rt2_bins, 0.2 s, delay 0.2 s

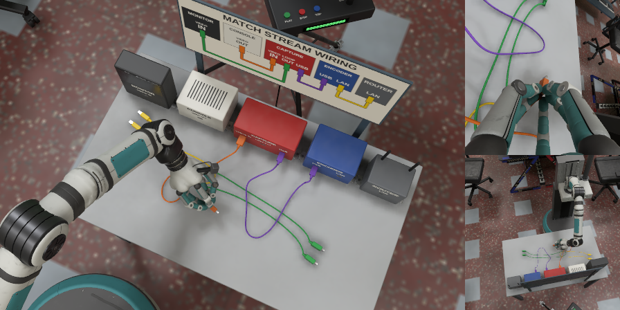R 620 -249 67, -28 -64 -72, -79 58 -21, 12, tips 0 -14 146, 12 -4 145, 7 11 146, -7 13 147, -13 -6 146. Base. Camera 398 -438 1403, 27 13 -95, 43 -90 0

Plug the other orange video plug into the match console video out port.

0 128 128 128 128 128 128 241 128 128 128 128 128 128 128 128 128 128 128 128 128 128 128 128 128 128
